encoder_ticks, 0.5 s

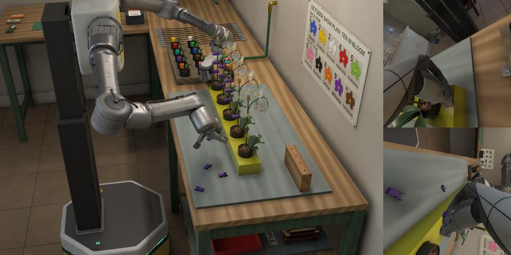R joints -7 79 -16 122 104 -37 -114, 477 -393 104, 69 12 -71, -30 94 -14, 0, tips 18 43 122, 18 66 123, 7 47 69, -11 45 61. L joints 51 48 -62 99 105 -78 -101, 527 148 64, 11 -17 -98, 87 50 1, 0, tips 19 -46 120, 20 -55 121, 7 -49 67, -11 -47 60. Torso joints 813. Base. Camera 133 -1901 1163, 12 83 -54, 99 -16 -2
1965,2951,1869,3438,3235,1631,751,0,18,43,122,18,66,123,7,47,69,-11,45,61,2634,2591,1345,3180,3247,1160,895,0,19,-46,120,20,-55,121,7,-49,67,-11,-47,60,813,0,0,2048

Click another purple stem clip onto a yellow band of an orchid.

1949,2987,1934,3398,3288,1728,890,0,21,70,107,23,41,109,7,48,68,-11,46,60,2628,2586,1341,3170,3242,1163,885,0,22,-73,107,25,-32,106,7,-48,68,-11,-47,60,812,0,0,2048
